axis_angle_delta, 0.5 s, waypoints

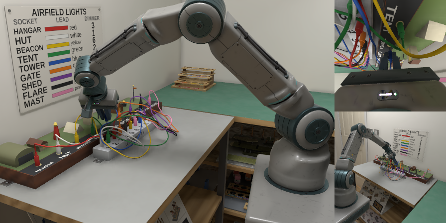R 660 -33 80, 15 -60 -79, 97 24 0, 11. Base. Camera 138 847 426, 31 -90 -31, -94 -33 0

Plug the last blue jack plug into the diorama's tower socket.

position: 0.0 0.0 -0.9; gripper: 0.0
base: 0.0 0.0 0.0
